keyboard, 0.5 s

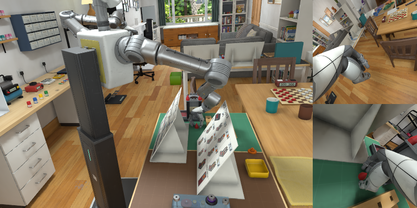R 198 749 1302, 0 100 0, -75 0 66, 37, tips 14 24 134, 26 77 135, 7 77 135, -11 43 71. L -201 280 1840, 0 100 0, -82 0 -57, 12, tips 16 -37 134, 26 -65 136, 7 -65 135, -11 -44 71. Base. Camera 769, -3 40 91, 100 8 0

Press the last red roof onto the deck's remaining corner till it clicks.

R> f2 x13 thumb 1 7 1 index 0 -9 0 middle -1 -8 0
